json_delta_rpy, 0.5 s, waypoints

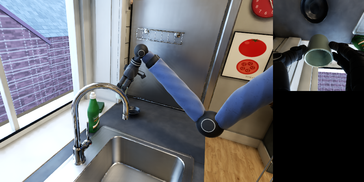R 900 -265 168, 35 1 -94, -3 100 0, 57, tips 0 -41 177, 15 35 178, -15 43 178. Camera 506 547 570, 32 -85 -41, -92 -39 8

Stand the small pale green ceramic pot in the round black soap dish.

{"arm": {"position": {"x": -77.0, "y": -22.0, "z": -50.1}, "rotation": {"roll": -0.8, "pitch": 3.2, "yaw": -5.1}, "grip": 0.28, "thumb": {"thumb_x": 0.0, "thumb_y": 13.7, "thumb_z": -2.9}, "index": {"index_x": 0.0, "index_y": -3.8, "index_z": -0.8}, "middle": {"middle_x": 0.0, "middle_y": -16.6, "middle_z": -3.0}}}
